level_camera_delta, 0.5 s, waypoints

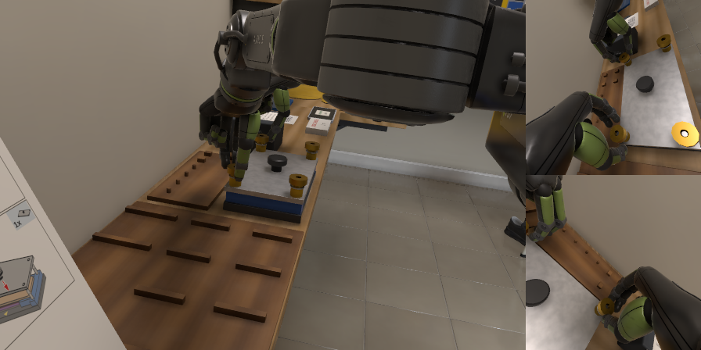R 23 256 886, 0 100 0, -100 0 5, 12, tips 15 31 123, 19 63 125, 5 53 121, -10 43 56, -22 42 51. L -17 254 697, 0 100 0, 28 0 -96, 35, tips 15 -22 124, 24 -72 126, 6 -72 125, -10 -40 66, -21 -40 59. Base. Camera 327, 3 35 93, 100 -10 0

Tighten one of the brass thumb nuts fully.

R500499498500500500488t512531486i501480492m500494497r500500499l500500500 L500500500500500500499t501500500i500500500m500500500r500499499l500500499 B500500500
